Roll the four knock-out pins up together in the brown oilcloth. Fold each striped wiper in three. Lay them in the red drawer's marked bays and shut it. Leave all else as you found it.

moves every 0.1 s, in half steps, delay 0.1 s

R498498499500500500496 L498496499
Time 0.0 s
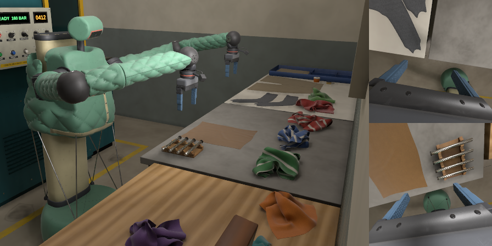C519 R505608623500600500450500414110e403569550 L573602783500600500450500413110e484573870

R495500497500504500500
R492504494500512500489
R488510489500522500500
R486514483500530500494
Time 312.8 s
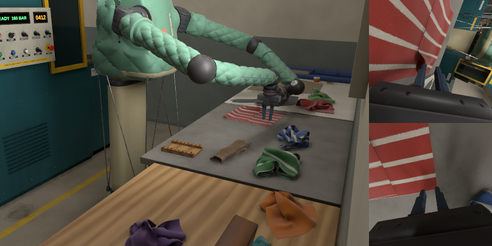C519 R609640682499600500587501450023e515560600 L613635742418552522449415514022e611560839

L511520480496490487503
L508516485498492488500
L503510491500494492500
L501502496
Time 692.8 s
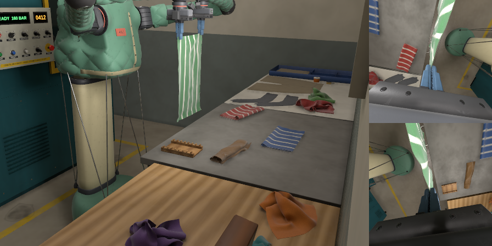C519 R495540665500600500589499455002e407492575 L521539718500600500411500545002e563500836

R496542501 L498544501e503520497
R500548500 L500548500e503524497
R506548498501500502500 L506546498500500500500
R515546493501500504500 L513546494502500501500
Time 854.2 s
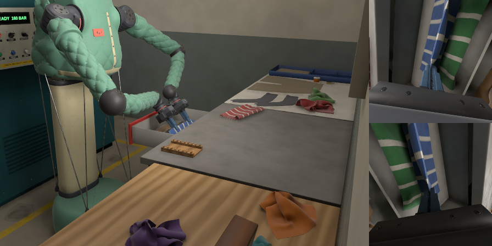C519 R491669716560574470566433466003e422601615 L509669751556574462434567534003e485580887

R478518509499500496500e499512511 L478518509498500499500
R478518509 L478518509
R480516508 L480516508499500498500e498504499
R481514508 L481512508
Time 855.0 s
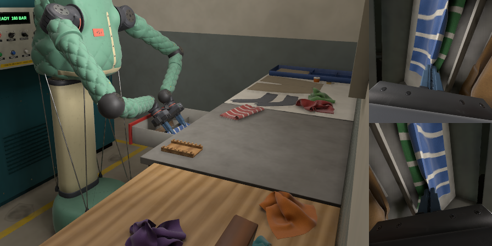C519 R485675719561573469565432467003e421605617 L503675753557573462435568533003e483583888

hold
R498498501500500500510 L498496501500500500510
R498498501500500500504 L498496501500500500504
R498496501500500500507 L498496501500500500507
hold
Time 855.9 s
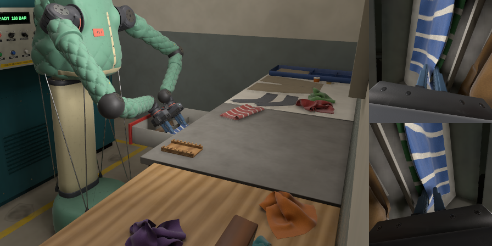C519 R485675719561573469565432467014e421605617 L502675753557573461435568533014e483582888

R483480507 L484480509
R480478508 L480478510
R483476507 L484476509
R492470507504500505500 L492470507504500505500
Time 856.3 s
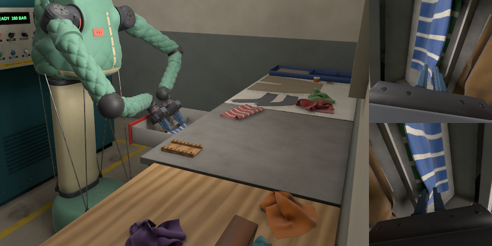C519 R481670721561573469565432467014e420606617 L499671756557573462435568533014e482579891

R503464503505500511500e513482496 L503464503505500511500
R516458499508500519500e518474490 L518456499510500518500
R527454498511500522500e520472490 L526454496511500522500
R530452497511500524500 L530452495511500524500
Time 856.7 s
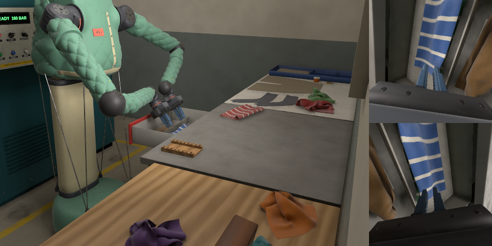C519 R484664721554580472571440464014e422603616 L501664756550580465429560536014e485574891

R528450496511500524500 L528450496511500524500
R528450496511500524500 L527448494511500524500
R528454496511500522500 L525452494511500522500
R520466498509500514500 L520464496509500516500
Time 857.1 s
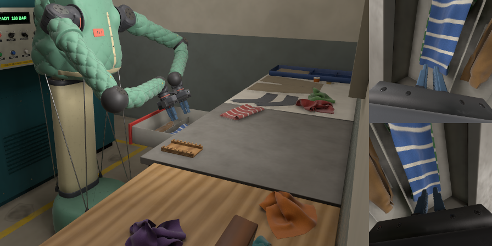C519 R491653720537591480581458459014e426596613 L509653755534590473419543541014e492566890

R510476499507500508500 L511476496505500511500
R504486499 L504486499
R500492500501500502500
hold
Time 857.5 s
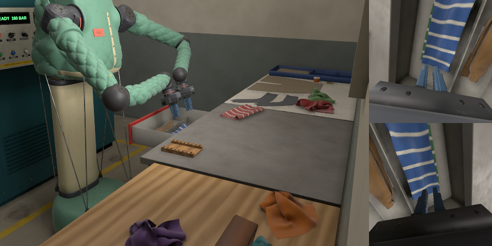C519 R493650720534593483583462458014e426595613 L510650755529592475417537542014e493564889

hold
R511490501501502502500 L513488500502502501500
R526478502503504503500 L530478501505502503500
R544466507504504507500 L547466504507504504500
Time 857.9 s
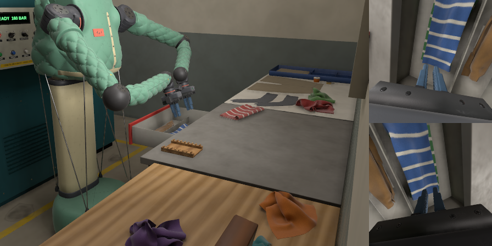C519 R495648720532593483583464457014e428594614 L513649755528593476417536543014e494563889

R553460509505506509500 L560460505510504505500
R558454511505506509500e542476527 L567454507511504507500
R558454511505506509497 L564454505511504507500
R557454510505506509497 L565454507511504507500
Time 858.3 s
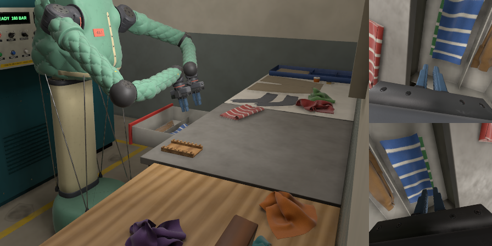C519 R507640723525596485583471452012e436590619 L527640756523596482417529548014e497558887

R558456511507506508500 L562456506511504507500
R562460510507506508500 L566460505511506507500
R564466510507506508500 L572464503511506507500
R570476510507508508500 L578476503509506508500
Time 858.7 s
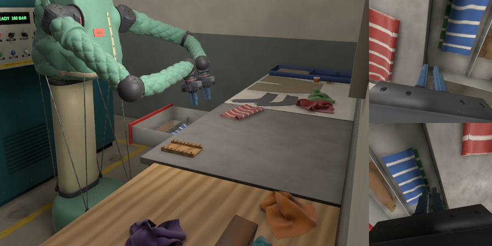C519 R521633725518598489583479447011e443586625 L541633757517598489418520553014e501556884

R572488509507508508500 L578488503507506508500e527504466
R576492510507508508500 L582492502507508508500
R576494508507506508500 L584492499506508506500
R574494509507506508500 L580494501506506506500
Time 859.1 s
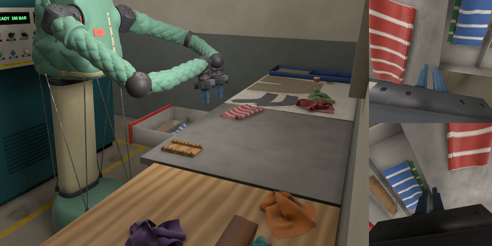C519 R537631727510599493581488442011e449584634 L559631758510599493420513558014e506557878

R576492508506508506500 L582494500507506508500
R576494508506508506500 L580494502507506508500
R576494508506508506500 L582494500506508506500
R575498506506506506500 L581498498506508506500
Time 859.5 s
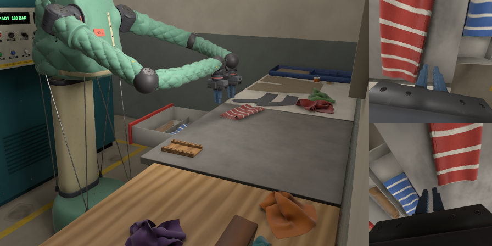C519 R553631728503600497578496437011e456581645 L576631758504600497422505562014e512559869

R572502503506506506500e539472572 L578500495506506506500
R558510492 L562510489506504505500
R548516485 L549516483
R538522480 L538524480
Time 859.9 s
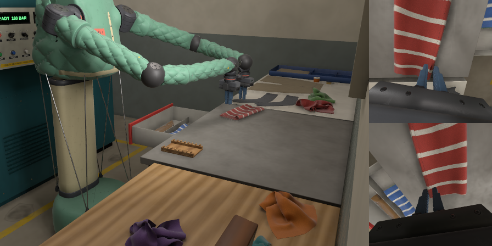C519 R566634728500600500576500435011e462577655 L590634756499600500424499565014e517563859

R533522479 L533522479
R524518484 L524518484
R516512491 L515512489
R505504494 L507504496
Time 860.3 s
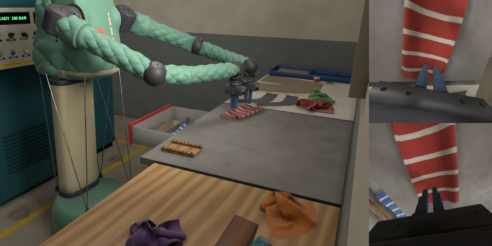C519 R572638724500600500576500435011e463576658 L596638753499600500424499565014e519565853

hold
L498494499
R498496499
hold
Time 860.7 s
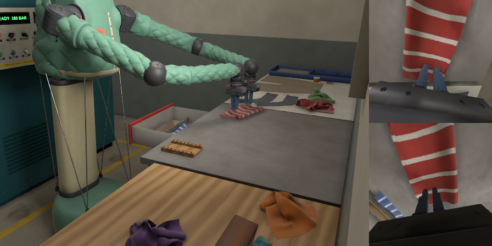C519 R573638724500600500576499435011e463576658 L597638752500600500424500565014e519566852

hold
R498502501 L498504499
R498510501 L498510499
R496518499 L498518501
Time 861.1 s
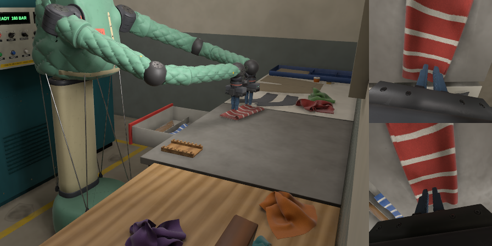C519 R573640724500600500576500435011e463577659 L597640752500600500424500565014e520566852

R496522499 L498520501e504510484
R498520499 L496520499
R498516501 L498516499
R496512499 L498512499
